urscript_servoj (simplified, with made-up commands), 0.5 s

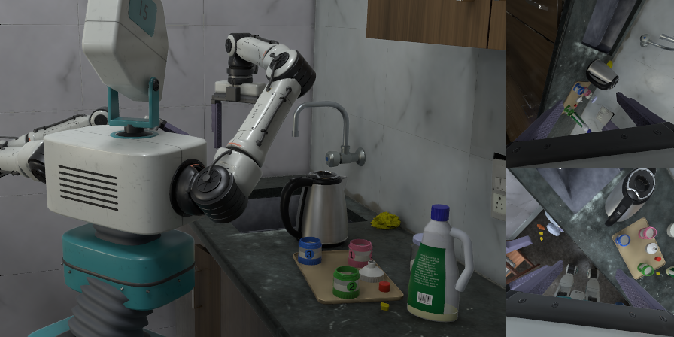R joints 135 8 -108 71 135 -96 56, 439 -16 313, 0 0 -100, 6 -100 0, 128. L joints 37 78 -18 137 98 -49 -48, 420 144 244, 51 -71 -49, 76 10 64, 128. Torso joints 346. Base. Camera -936 -980 657, 81 54 -23, 56 -83 1
right: servoj([2.3553, 0.1310, -1.8794, 1.2419, 2.3556, -1.6771, 0.9729])
right: rq_move(0)
left: servoj([0.6431, 1.3540, -0.3210, 2.3902, 1.7067, -0.8611, -0.8401])
left: rq_move(0)
set_torso([0.346])
set_base([0.000, 0.000, 0.0000])

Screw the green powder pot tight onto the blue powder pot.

right: servoj([2.2651, 0.5141, -1.8671, 1.6594, 2.1732, -1.5924, 0.4028])
right: rq_move(90)
left: servoj([0.7165, 1.0288, -0.6227, 2.3910, 1.2170, -0.8709, -1.2481])
left: rq_move(86)
set_torso([0.345])
